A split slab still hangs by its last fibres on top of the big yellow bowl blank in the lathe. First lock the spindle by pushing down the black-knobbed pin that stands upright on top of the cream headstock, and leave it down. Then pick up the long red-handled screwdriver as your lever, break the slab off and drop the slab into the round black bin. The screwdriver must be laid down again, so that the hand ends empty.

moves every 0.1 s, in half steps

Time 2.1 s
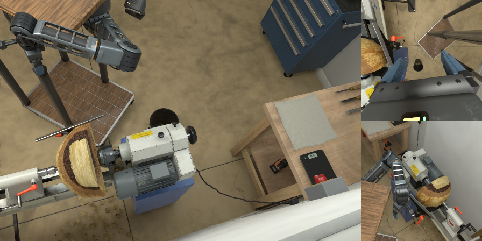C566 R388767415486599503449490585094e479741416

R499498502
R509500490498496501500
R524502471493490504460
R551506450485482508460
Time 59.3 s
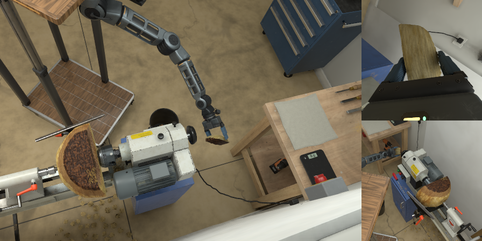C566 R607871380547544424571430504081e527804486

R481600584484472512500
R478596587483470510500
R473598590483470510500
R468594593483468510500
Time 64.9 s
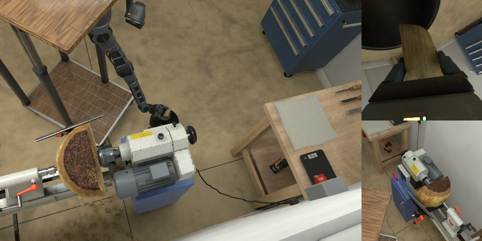C566 R549999480582557506514471595081e468900505

R498538499e501542498
R500536500e499542504
R500538500e499544502
R500536500e498544506
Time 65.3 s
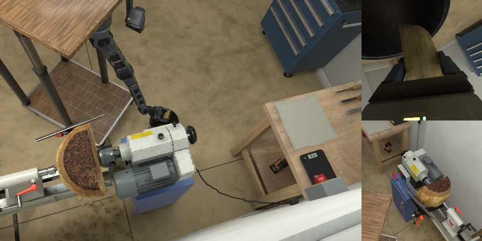C566 R549999480582557506514471595081e468908505

R498530499e491544516
R499520502e490538522
R499510502e495522511
R500500500e500506500
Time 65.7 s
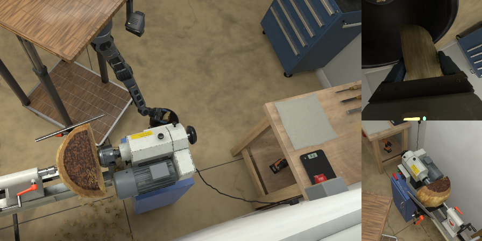C566 R549999480582557506513471595081e466916508

Re501500496
hold
hold
R489504493
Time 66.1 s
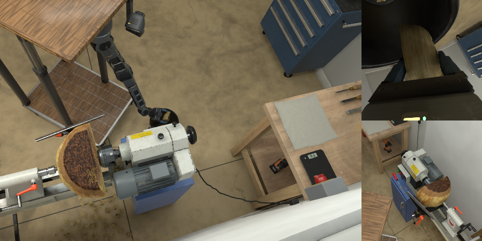C566 R549999480582557506514471595081e466915507

R483512485
R479514480
R484512483500498500512
R489508489
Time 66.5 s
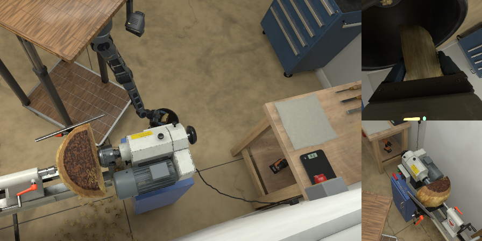C566 R546999477582557506513471595081e467916501

hold
hold
hold
hold
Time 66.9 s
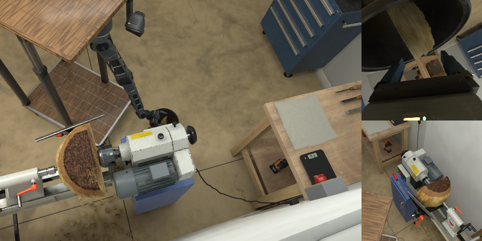C566 R545999477582557507513471595093e468916499

R498496501
R495488503
R493476502
R493470502e476504558
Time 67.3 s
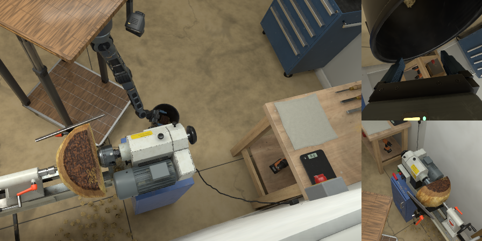C566 R545999477582558507513471595093e465916504

R494468500e484500552
R491458502e491494562
R484440500e497486580
R479428502
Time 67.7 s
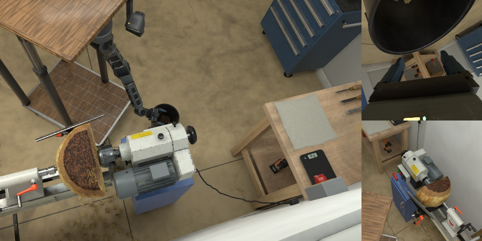C566 R543999476582557506513471595093e462915518

R475418499
R475410499
R475408499500502500500
R478410498
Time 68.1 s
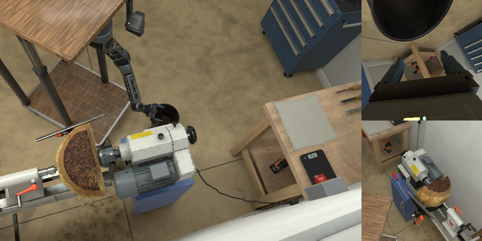C566 R538999476582558506513472595093e461910535

R482424499
R488442499
R494468498
hold
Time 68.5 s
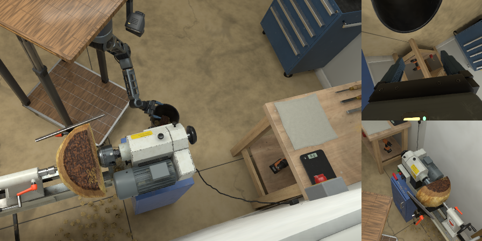C566 R535991476582558506513472595093e461906543

R500496500
hold
hold
R500496500
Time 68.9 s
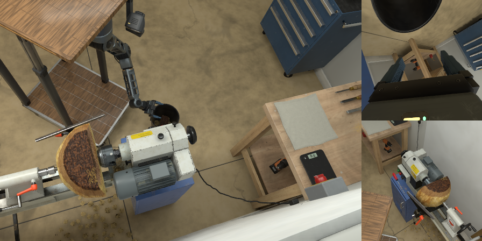C566 R535991476582557506513471595093e461906543

hold
hold
hold
hold
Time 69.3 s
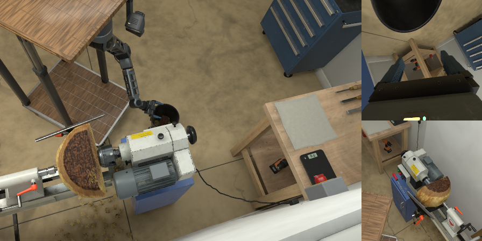C566 R535991476582557506513471595093e461906543

done
